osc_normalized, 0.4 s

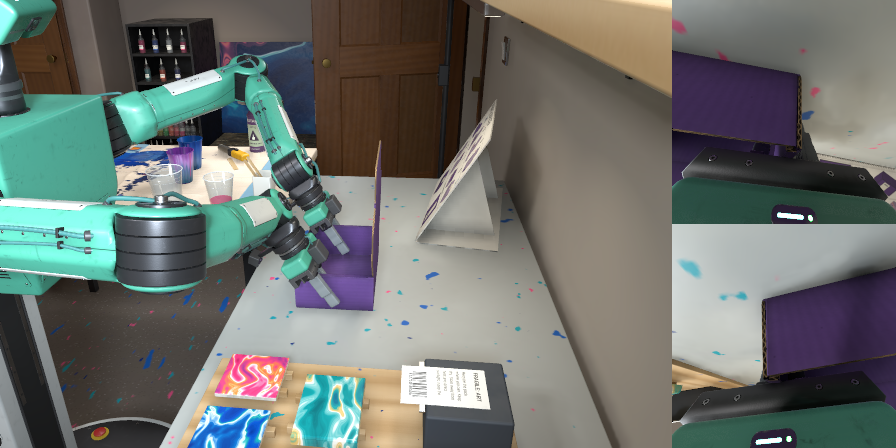R 614 31 26, 57 0 -82, 3 100 2, 10. L 609 256 26, 54 1 -84, -1 100 0, 28. Base. Camera 749 -879 598, -13 90 -41, 99 13 -2

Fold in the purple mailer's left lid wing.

[-0.003, 0.001, 0.002, 0.000, 0.000, 0.000, 0.87, -0.061, 0.025, 0.444, -0.080, 0.404, -0.012, 1.00, -0.001, 0.001, 0.001]
